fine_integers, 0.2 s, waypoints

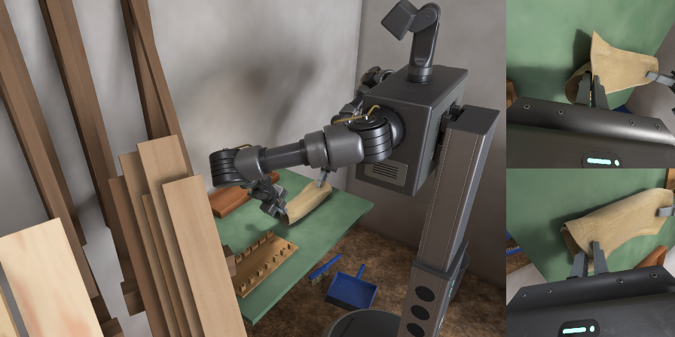R 415 -134 46, 5 57 -82, 7 82 57, 10. L 440 106 47, -4 -57 -82, -6 -82 57, 4. Base. Camera -264 1115 963, 55 -66 -51, -78 -62 -5
41545,-13424,4645,1208,29708,9355,1045,43997,10618,4652,25344,-975,-322,437,0,0,0

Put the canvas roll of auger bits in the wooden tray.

41520,-13784,4831,1189,29719,9336,545,43980,11038,4838,25347,-976,-338,0,0,0,0
